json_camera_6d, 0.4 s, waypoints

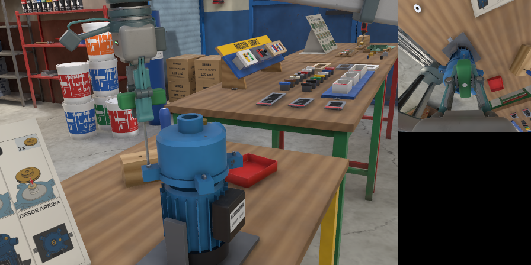R -93 -37 608, 6 94 33, -42 -28 86, 20. Base. Camera 451, -5 -95 -31
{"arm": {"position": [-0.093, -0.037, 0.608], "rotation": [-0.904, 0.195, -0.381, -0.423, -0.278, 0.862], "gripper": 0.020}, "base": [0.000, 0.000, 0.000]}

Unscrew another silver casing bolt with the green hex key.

{"arm": {"position": [-0.091, -0.033, 0.608], "rotation": [-0.037, 0.334, -0.942, -0.999, 0.019, 0.046], "gripper": 0.011}, "base": [0.000, 0.000, 0.000]}
